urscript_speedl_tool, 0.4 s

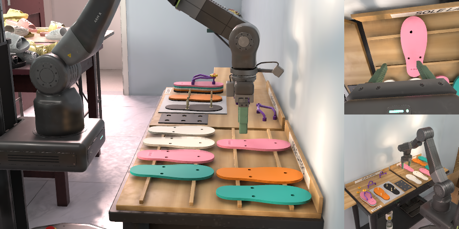R 186 392 1183, 2 100 0, -10 0 -99, 82. Base. Camera 459, 0 30 96, 100 1 0

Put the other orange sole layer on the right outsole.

speedl(in_tool([0.064, 0.231, 0.017, 0.00, 0.01, 0.00]), a=5)
rq_move(65)
set_base([0.000, 0.000, 0.000])
